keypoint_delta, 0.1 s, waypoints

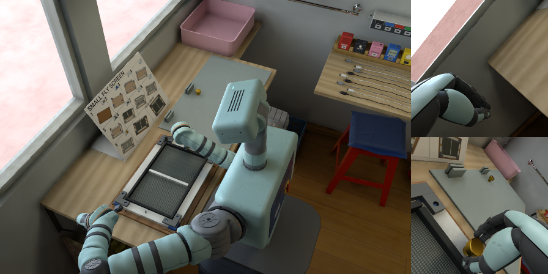R -78 1327 1134, 0 100 0, 28 0 96, 35, tips 12 16 104, 18 63 105, 3 63 105. L -413 1258 681, -8 100 4, 90 9 -42, 0, tips 12 -35 104, 18 -42 105, 4 -41 105. Base. Camera 1384, 0 75 66, 100 0 0

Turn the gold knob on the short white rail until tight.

R501499501509500502490500497t500500500i500500500m499500500 L500500500t501496499i500503499m500501500 B500501500
